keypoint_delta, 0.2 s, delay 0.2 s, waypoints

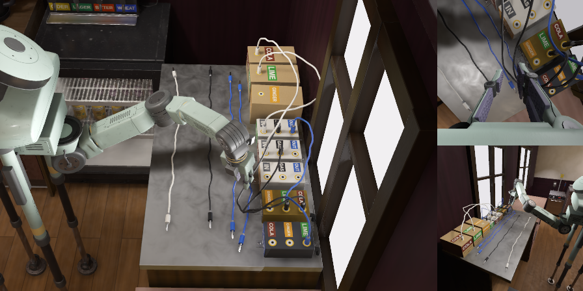R 106 1264 1010, 18 97 18, 85 -6 -52, 27. Base. Camera 1433, 2 74 67, 100 -3 0

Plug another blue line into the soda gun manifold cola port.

R494516486469509442475507454 B500500500
